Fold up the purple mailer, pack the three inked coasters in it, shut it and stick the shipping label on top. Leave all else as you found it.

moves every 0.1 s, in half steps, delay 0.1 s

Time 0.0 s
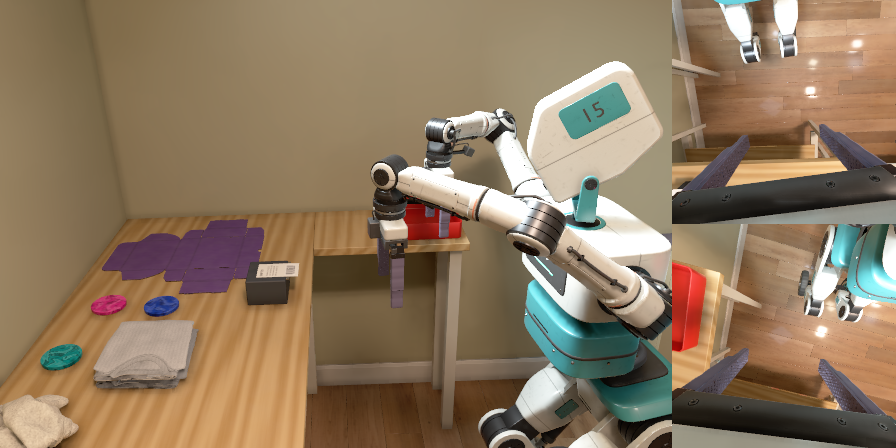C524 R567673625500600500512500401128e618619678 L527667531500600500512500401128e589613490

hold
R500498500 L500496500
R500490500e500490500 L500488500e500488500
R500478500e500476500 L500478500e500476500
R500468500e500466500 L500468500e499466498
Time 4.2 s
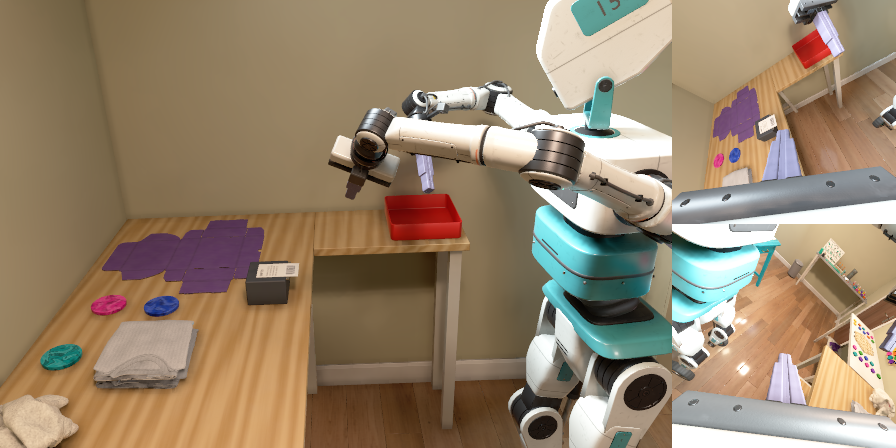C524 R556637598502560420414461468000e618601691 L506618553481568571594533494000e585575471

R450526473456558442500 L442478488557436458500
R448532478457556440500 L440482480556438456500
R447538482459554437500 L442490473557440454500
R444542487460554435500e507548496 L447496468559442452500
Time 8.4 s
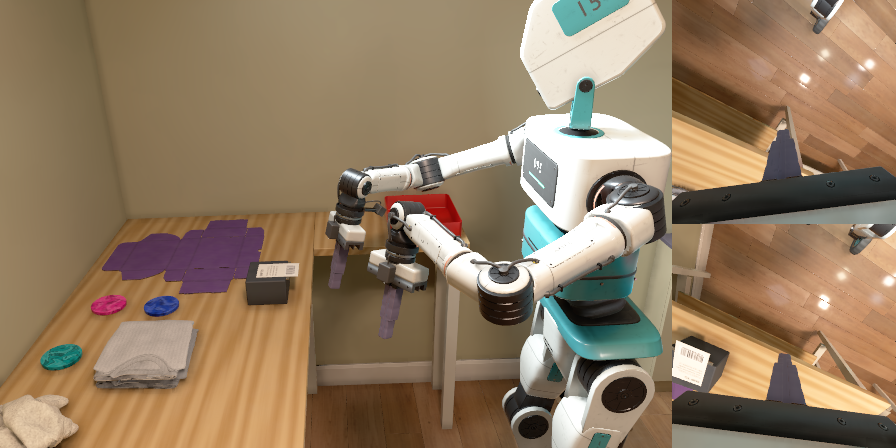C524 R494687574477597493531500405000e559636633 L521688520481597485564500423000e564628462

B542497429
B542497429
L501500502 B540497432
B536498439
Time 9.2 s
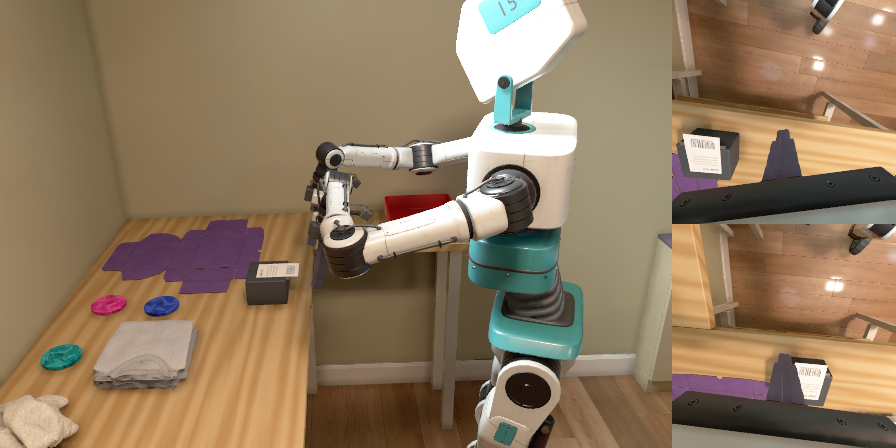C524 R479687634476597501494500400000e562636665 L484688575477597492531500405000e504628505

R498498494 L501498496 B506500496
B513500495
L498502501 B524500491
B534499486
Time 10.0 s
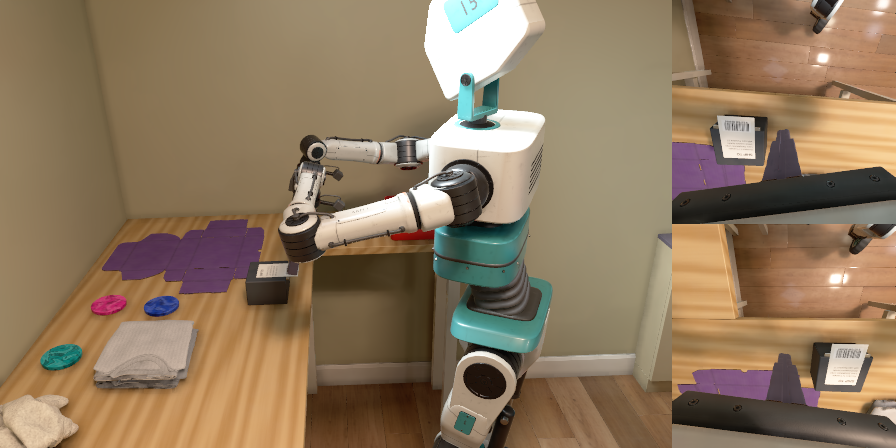C524 R465687653476597503486500401000e550636677 L466688593476597495523500403000e479628522

L501500502 B565499472
B566498472
B566498472
R501500502 B565498472
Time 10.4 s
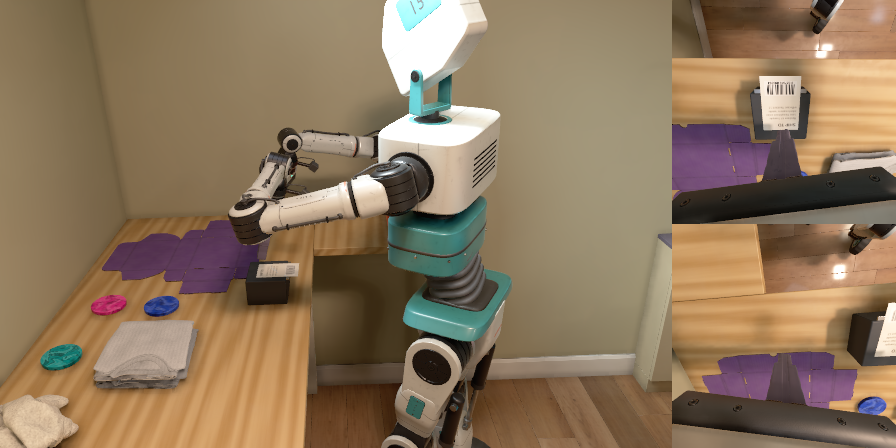C524 R448687677477597505478500402000e534636694 L443688617476597496515500401000e450628545

B561498473
B556499476
B549499479
B541499482
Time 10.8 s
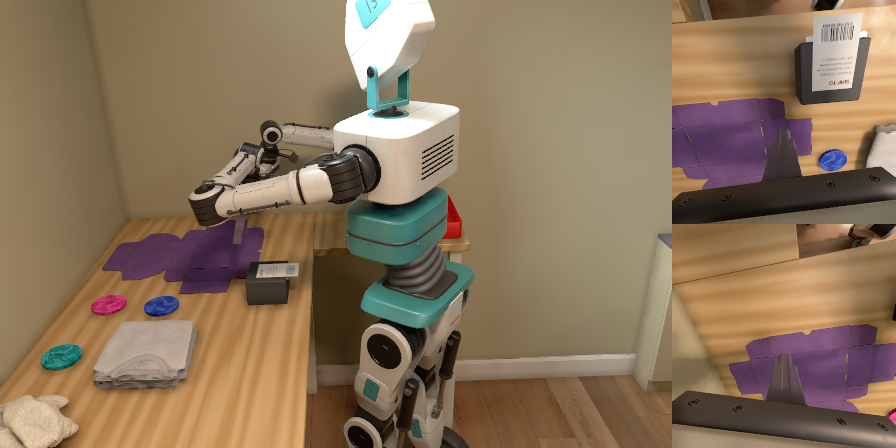C524 R433687702477597507470500405000e520636711 L423688642476597498507500400000e425628570

R499498498 B532499486
B523500490
B512500495
hold
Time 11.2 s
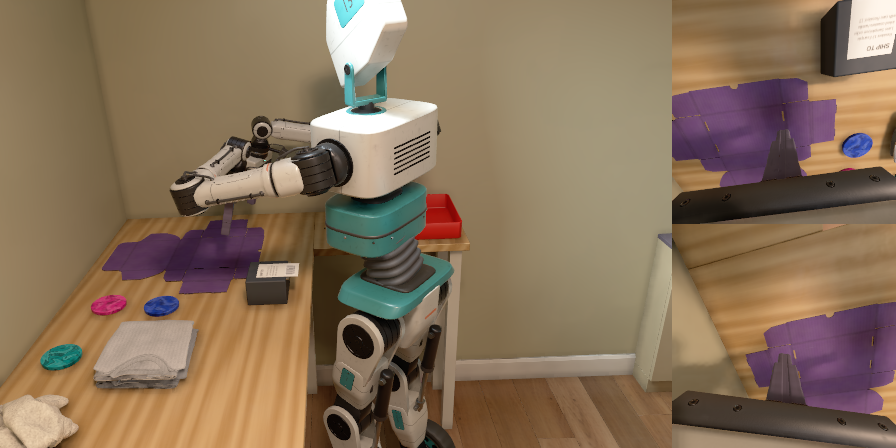C524 R425687716478597508466500406000e513636721 L413688657476597499502500400000e412628585

L501498498
hold
hold
hold
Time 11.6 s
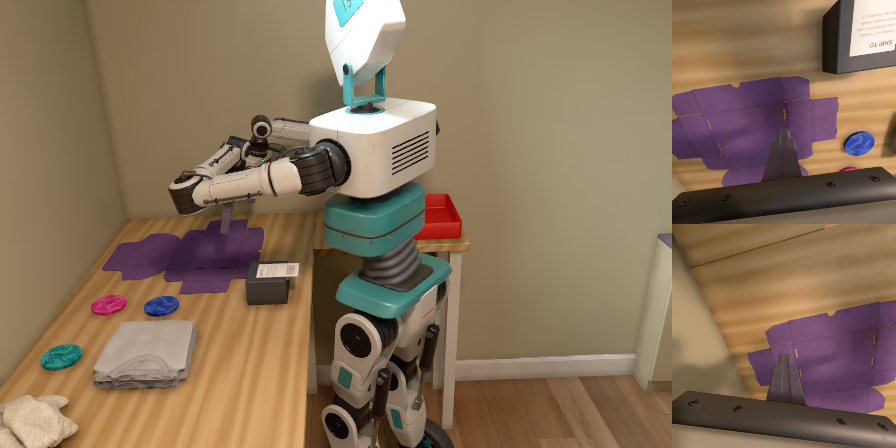C524 R425687716478597508466500406000e513636721 L413688657476597500502500400000e411628585

hold
R487518491500490500500 L501520502
R472538483500478500500 L500542506
R462552476500470500500 L500558508
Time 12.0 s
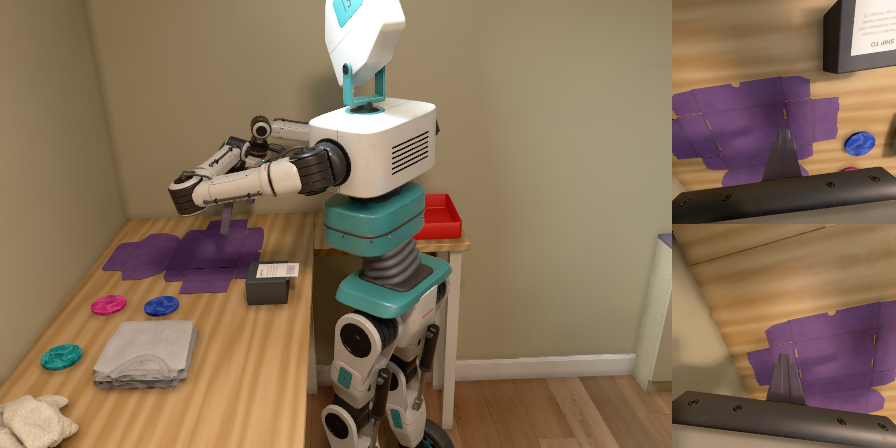C524 R424688715477597508468500405000e512637721 L413689658476597500502500400000e411629585

R459558474500466500500 L500562508
R459562473501466502500 L500566508
R459564474501470502500 L500564506
R475566485501480502500 L499556504
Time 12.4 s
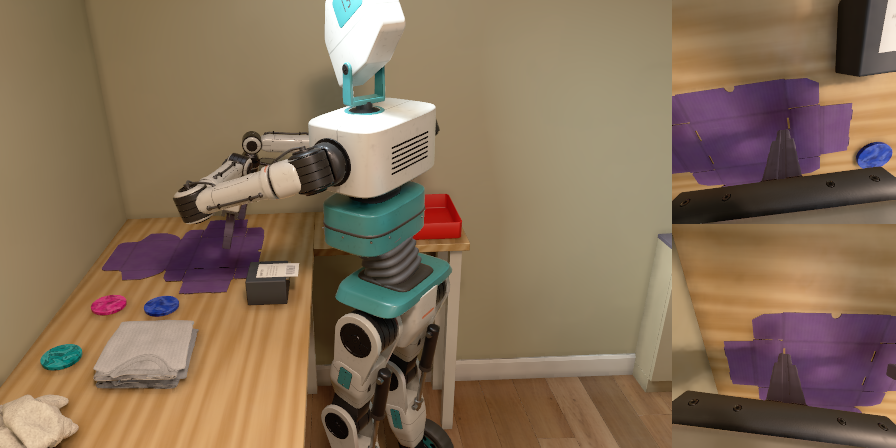C524 R415701710476597502492500400000e506639713 L413703659476597499502500400000e413636586

R490562493501490502500 L501548502e506516500
R498548499 L502536499e504510499
R498530501 L500526500e504508499
R500520500 L500520500
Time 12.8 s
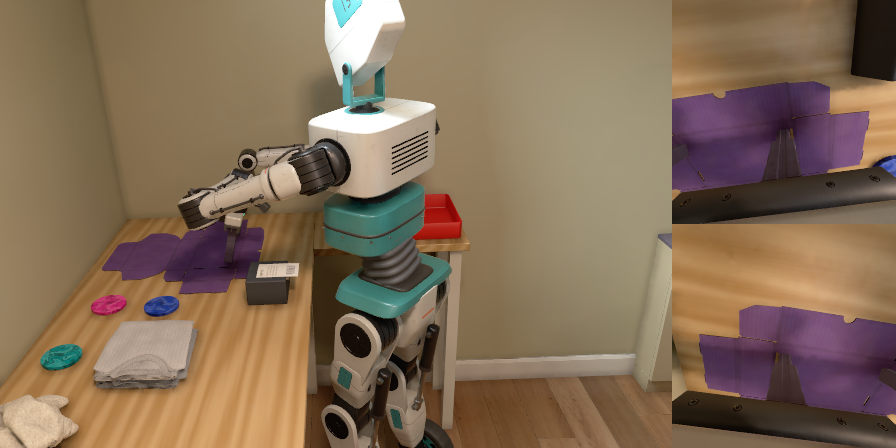C524 R412714708476597499502500400000e503643707 L413714660476597499502500400000e415640587

R502514499500502500500 L500516500500502500500
R507512496500506500500 L497510497500508500500
R516512491499512498500 L493512492499512498500
R527514484499520498500 L489512484499518498500
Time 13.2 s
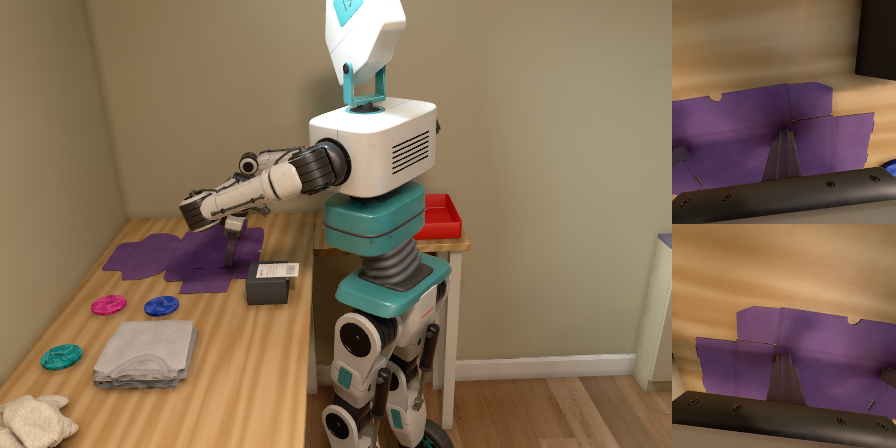C524 R412715708475597501500501400000e503644707 L413716660475597501500500400000e415640586

R536514479499524498500 L487512479498522501500
R544514473497526497500 L486512475498526501500
R549514469496530495500 L490512474498528501500
R556514463496532495500e529522514 L493512471496530501500
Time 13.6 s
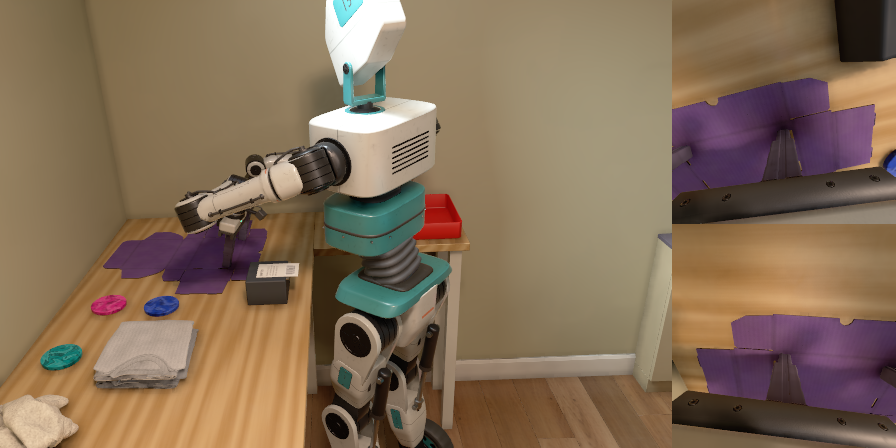C524 R417715704474596505484501401000e509648711 L411716657477597505483501401000e414639581

R561514459496534495500 L497512470496532501500
R564514454496534495500 L499512469498534501500
R563514452496534495500 L502512470498534501500
R563514452496532493500 L506512471496532499500e495488468
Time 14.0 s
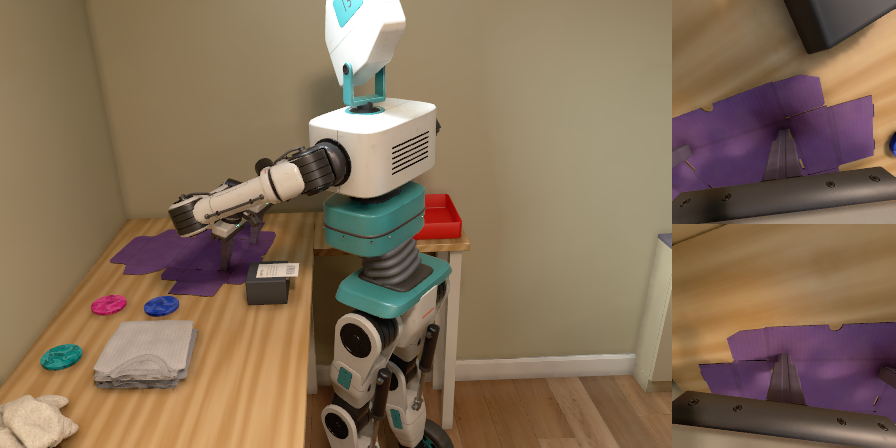C524 R428715696475596511460500408000e516653713 L411716653478597511460501408000e412638572

R561514451496530493500 L509512474496530499500e496486472
R555514455498528494500 L510512476496528499500
R552514456498526494500 L510512478498526499500
R545514462496520495500 L511512480498520499500
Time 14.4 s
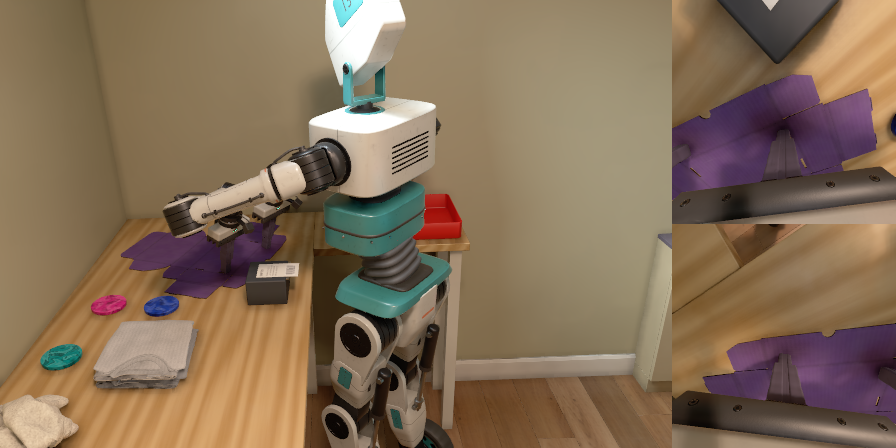C524 R440715687478596516441500419000e520658712 L412716649480597515441501420000e411635566

R535514469494516493500 L510512485498514499500
R523514481 L507512488498508499500
R514510490 L504508491498504499500
R508496493 L502496493
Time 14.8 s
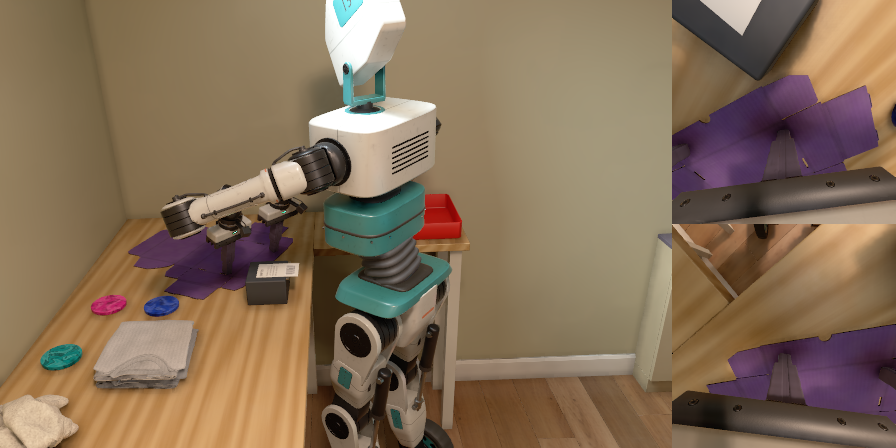C524 R445715682480596517432499427000e521661709 L413716647482597518432501427000e411634563

R506480500 L496478495
R497464526497502497500 L474464503497500497500
R492464550494502493500 L450464506492500494500
R486474573491500490500 L426472511491500490500
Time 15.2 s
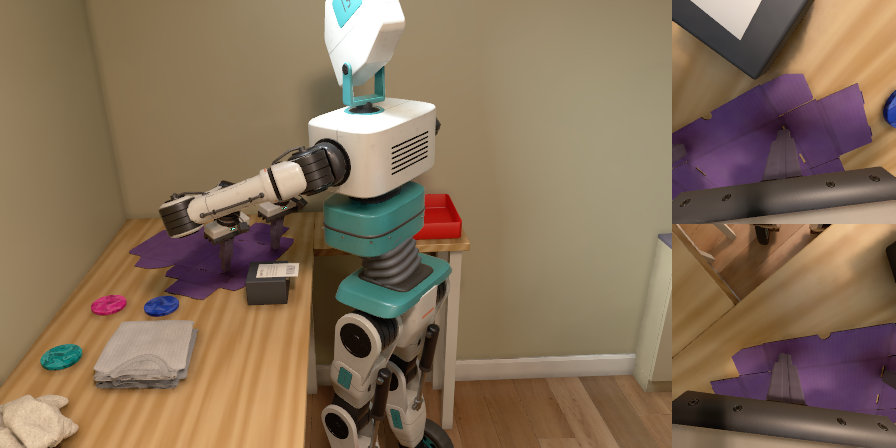C524 R446711683483597516432500427000e521660711 L412712646483597516431501427000e411632562

R482482589490500488500 L414480513491500490500
R479490594490500488500e491462528 L406490513489500491500
R478496594491500490500 L403496516491500490500
R478500596491500490500 L404500515491500490500
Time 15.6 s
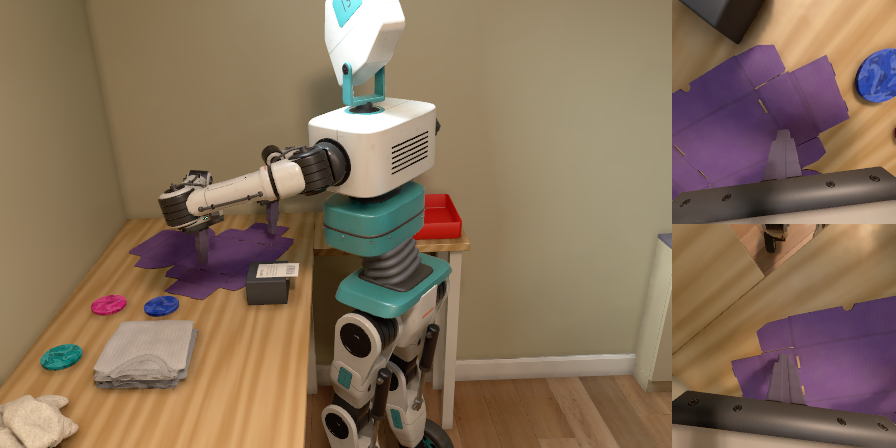C524 R443707701491599509432500427000e520653716 L393707649491599509431500427000e409629569

R481500591491500490500 L406500515491500492500
R481500578494500493500 L416502512492500494500
R486500565494500495500 L432502510493500496500
R491500540497500497500 L458500506495500497500
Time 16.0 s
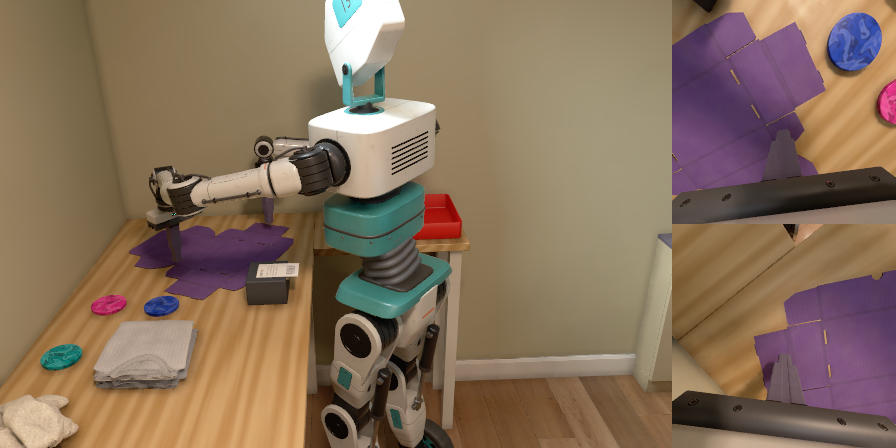C524 R438707720498600501432500427000e514645718 L374707652499600503431501427000e411628586

R495500518 L480500502
R499502504502500499500 L491500498499498502500
R501500502
hold
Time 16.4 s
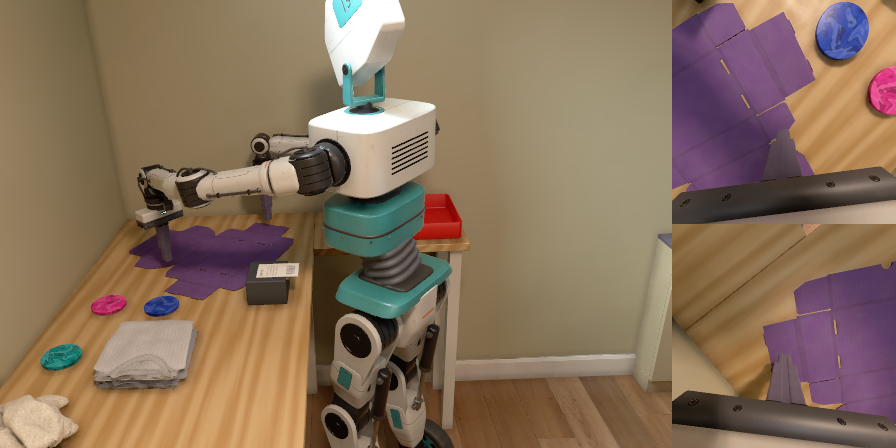C524 R437707726500600500432500427000e512642717 L368707653501600500431501427000e413628594

hold
L499502498
hold
hold
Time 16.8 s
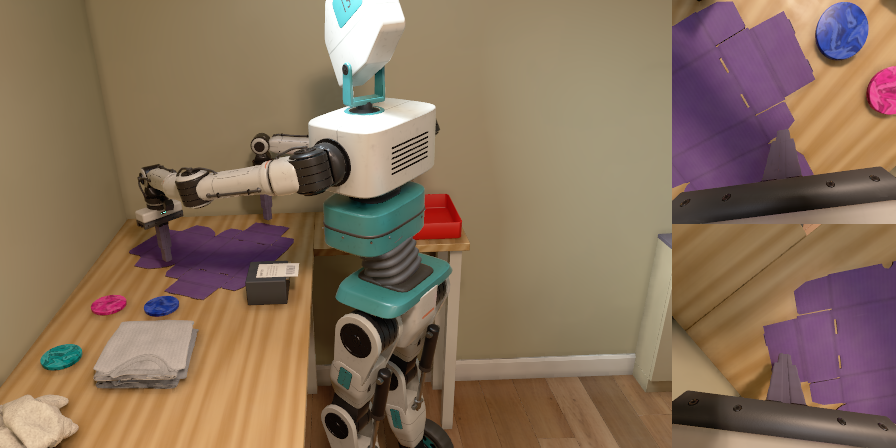C524 R437707726500600500432500427000e512642717 L368707653500600500432500427000e413628594

L499502498
hold
hold
hold
R482514474500490500500 L515514496500492500500e496500485
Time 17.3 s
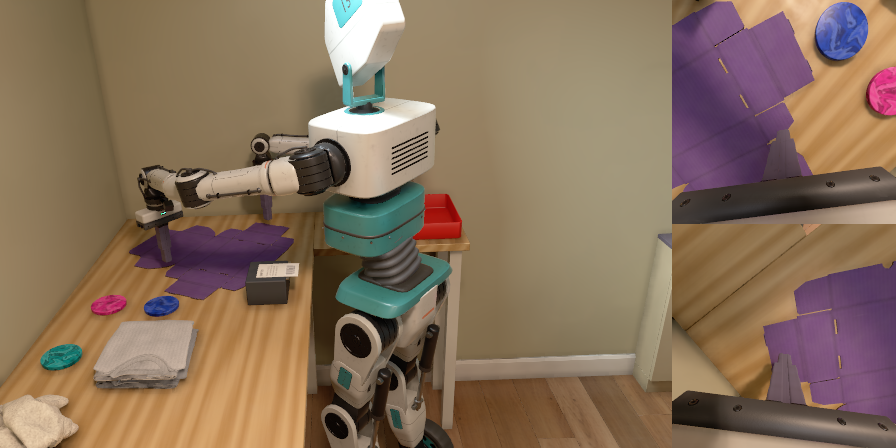C524 R437707726500600500432500427000e512642717 L368707653500600500432500427000e413628593

R462528449500482500500 L529528492500482500500
R452532435500478500500 L532534489500478500500
R458530441500480500500 L530532489500478500500
R475524466500488500500 L520526496
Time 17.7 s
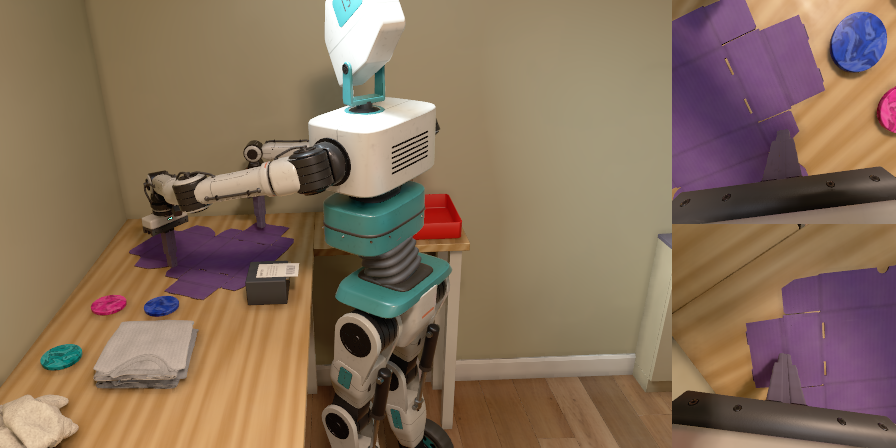C524 R430712717500600500440500420000e505642710 L373712651500600500440500420000e412629589

R490522488 L508522500500496500500
R498522501 L500518500
R500520500 L500518500
R500518500 L500518500
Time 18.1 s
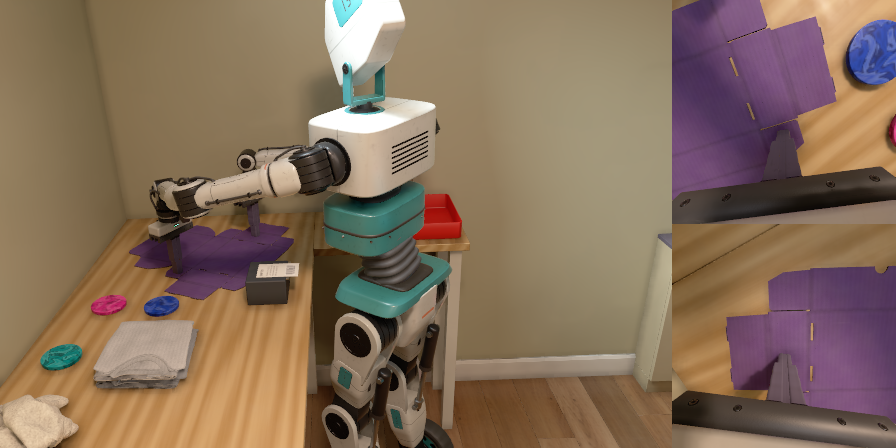C524 R427716712500600500444500417000e501642705 L375716650499600500445500417000e412632587

L500518500499500498500
hold
hold
R512518497500502500500 L500518506499504498500
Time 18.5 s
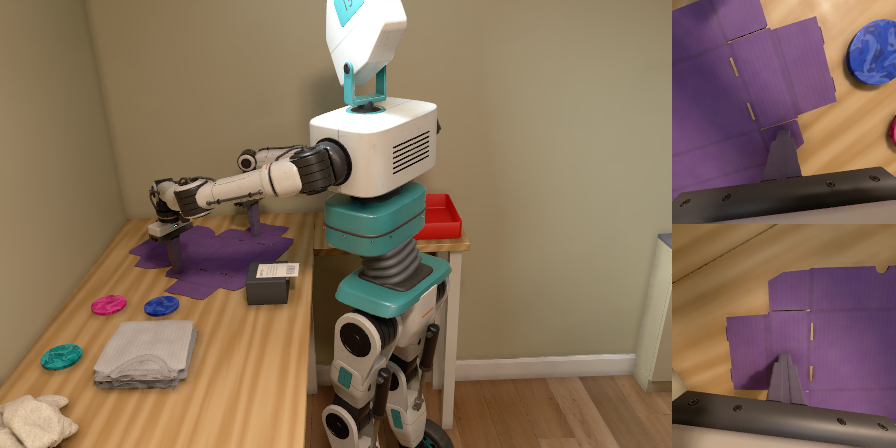C524 R427716712500600500444500417000e501642705 L375716650500600500445500417000e413632588

R522518491500506500500 L500518513500508500500
R537518485498510499500 L500518521500510500500
R549518482497510497500 L501518525500510500500
R553518480499510496500e546530528 L503518532502510499500
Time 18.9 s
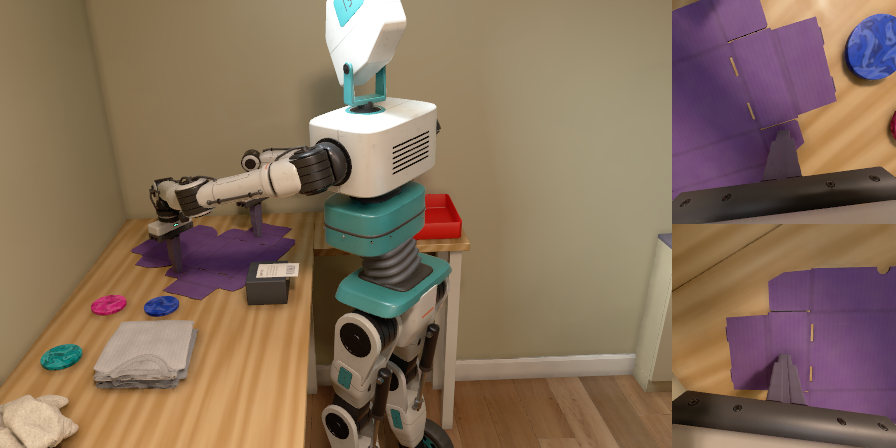C524 R430716711498600501441500419000e506646708 L375716652500600499441500419000e413632590

R556518477498510494500 L505518532502510499500
R556518477496510495500 L506518534502510499500
R550518479497510497500 L508518533500510500500
R542518481499508496500 L509518531500508500500
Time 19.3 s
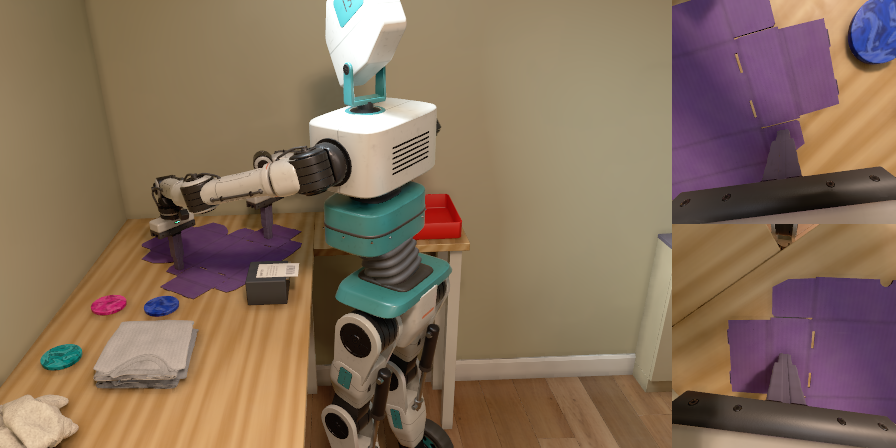C524 R440716707498600501436499423000e515652714 L375716657500600500436500423000e415632596

R535518484498508494500 L509518524502508499500
R526518488
L505518509
hold
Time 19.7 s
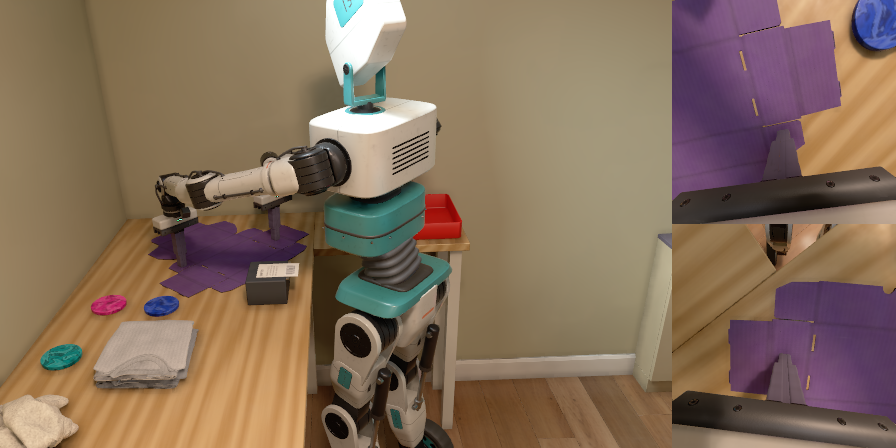C524 R445716704498600501432500427000e520654715 L376716661500600500432499427000e417632601

hold
R518518491 L505518511
R526518482 L508518514
R529518479 L508518514
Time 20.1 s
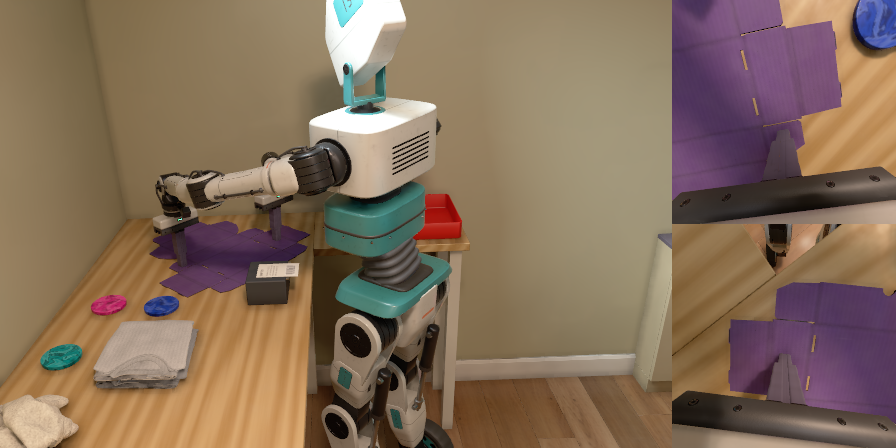C524 R447716703498600501432499427000e521655716 L377716662500600500432499427000e417632601

R526518482 L508518512
R519518488
R513516494 L504516507
R510502497 L504500505
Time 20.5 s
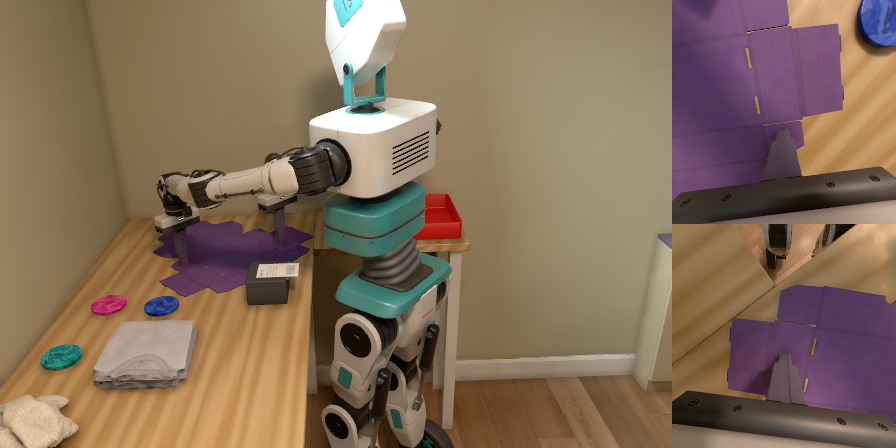C524 R449716700498600501432500427000e523656716 L377716663500600500432500427000e418632603

R508486500 L503486503
R494480521 L494480493
R481482541 L485482484
R471488557 L478488475
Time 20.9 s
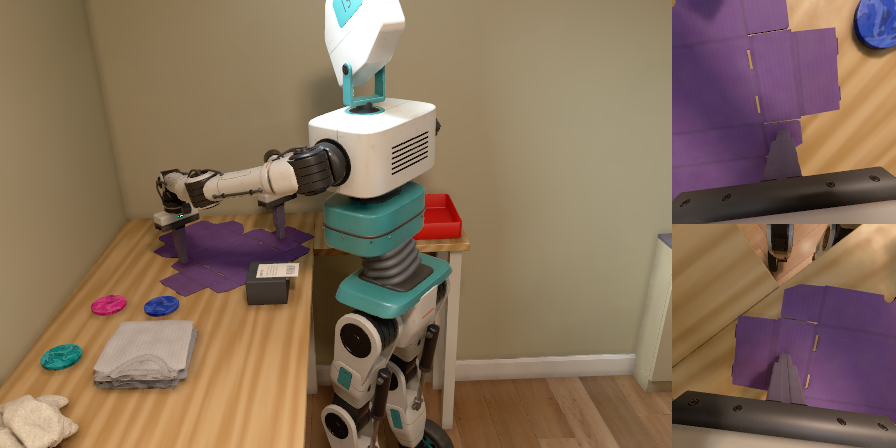C524 R449713703500600500432500427000e523655717 L377714662500600500432500427000e417631601

R465490566 L475490472
R464488569 L475488472
R464488569 L475488472
R467490560 L478492475
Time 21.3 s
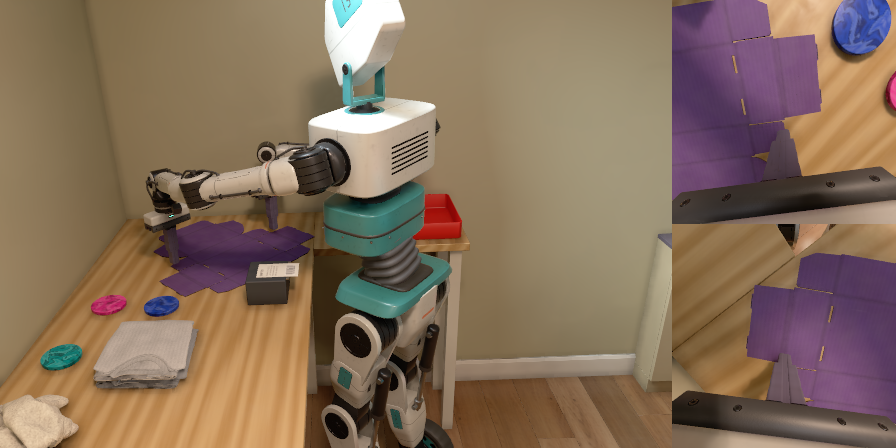C524 R442711717500600500432500427000e517649717 L371711656500600501432500427000e415630596

R476492547 L484494480e493488490
R486496529 L490496488
R494500514
L499500498
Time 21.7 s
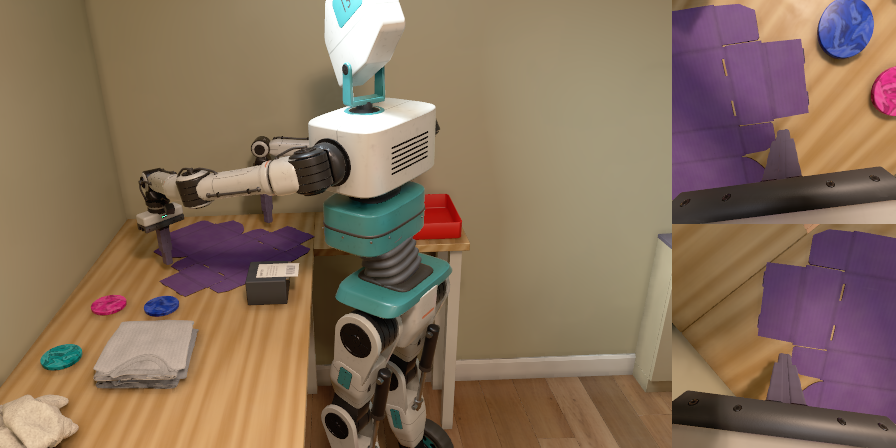C524 R437709726500600500432500427000e512644716 L368710653500600500432500427000e413628594

R500500500
hold
hold
hold
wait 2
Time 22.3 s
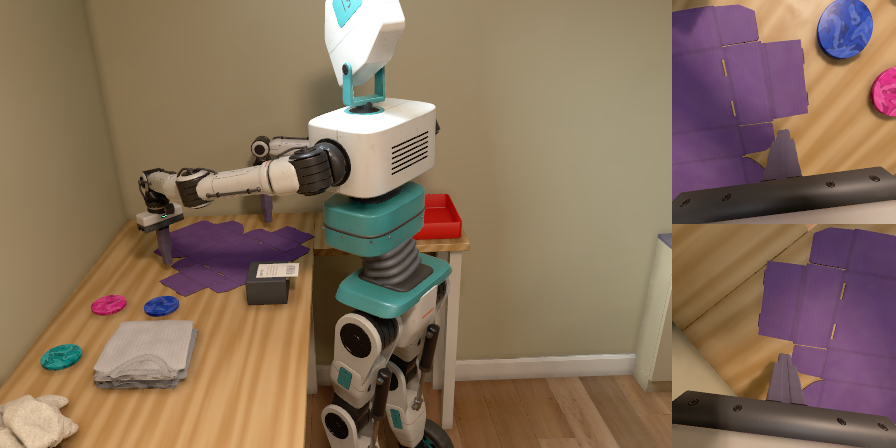C524 R437709726500600500432500427000e512644716 L368710653500600500432500427000e413628594

L501500502
hold
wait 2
R500524500500502500500 L502524506500502500500
R499546498 L503546510
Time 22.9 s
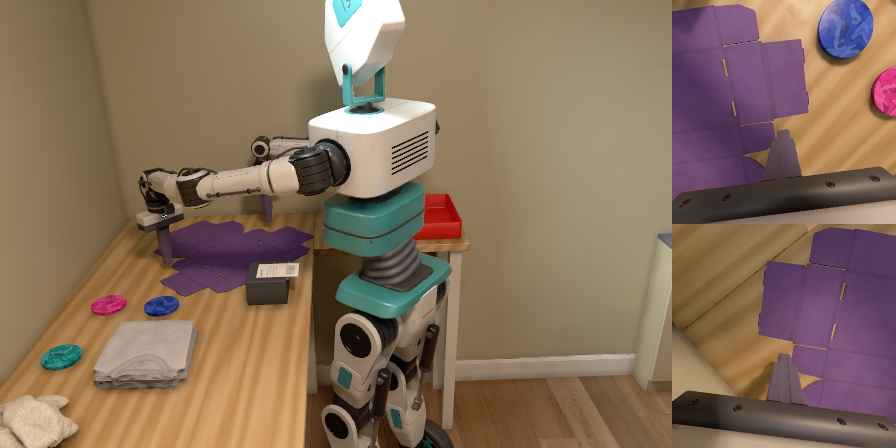C524 R437709726500600500432500427000e512644716 L368710653500600500432500427000e413628594

R499544496 L505544509
R496524495 L504524507
R496510495 L509510510
R496506495 L513502515
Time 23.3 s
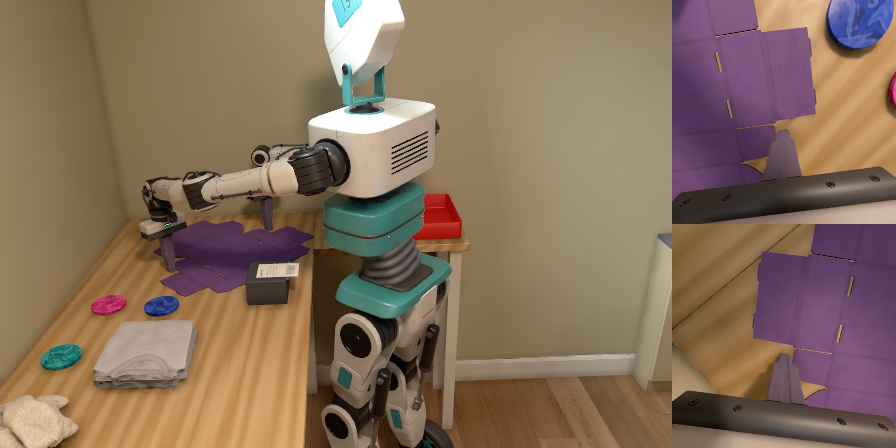C524 R437717726500600500431500428000e511646714 L369717655500600500431500428000e416632599

L513494515
L509484508
L507472508
L510468512
